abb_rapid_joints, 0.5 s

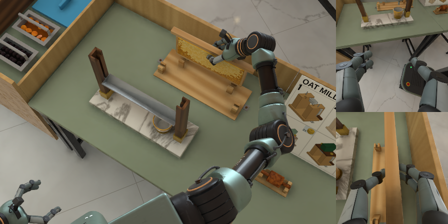R joints 20 58 62 86 -70 32, 570 -590 185, 56 31 -77, 49 -87 1, 21, tips 0 -19 145, 12 19 147, -12 19 147. L joints -17 39 135 75 -70 42, 364 136 196, 24 -74 -62, -96 -27 -4, 86, tips 0 52 145, 12 -51 147, -12 -50 147. Torso joints 723. Base. Camera -10 -87 1365, 35 -19 -92, -48 -88 0
T_ROB_R: MoveAbsJ [20.2,58.2,61.5,85.9,-70.3,31.8], vmax, fine, tool0;
T_ROB_R: g_MoveTo 20.9;
T_ROB_R: Set_thumb [0.0,-18.5,145.2];
T_ROB_R: Set_index [11.5,19.4,146.7];
T_ROB_R: Set_middle [-11.5,19.5,146.5];
T_ROB_L: MoveAbsJ [-17.2,39.0,134.8,74.9,-70.4,42.2], vmax, fine, tool0;
T_ROB_L: g_MoveTo 85.9;
T_ROB_L: Set_thumb [0.0,52.5,145.3];
T_ROB_L: Set_index [11.5,-50.6,146.6];
T_ROB_L: Set_middle [-11.5,-50.5,146.6];
Set_torso [723.5];
Set_base [0.0,0.0,0.0];

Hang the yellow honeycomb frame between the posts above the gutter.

T_ROB_R: MoveAbsJ [20.5,58.9,82.0,79.7,-73.8,52.9], vmax, fine, tool0;
T_ROB_R: g_MoveTo 6.0;
T_ROB_R: Set_thumb [0.0,7.5,132.3];
T_ROB_R: Set_index [11.5,-2.5,137.7];
T_ROB_R: Set_middle [-11.5,-0.5,138.5];
T_ROB_L: MoveAbsJ [-17.5,39.5,134.8,75.1,-69.9,42.1], vmax, fine, tool0;
T_ROB_L: g_MoveTo 86.0;
T_ROB_L: Set_thumb [0.0,52.3,145.3];
T_ROB_L: Set_index [11.5,-50.9,146.6];
T_ROB_L: Set_middle [-11.5,-50.8,146.6];
Set_base [0.1,0.1,0.0];
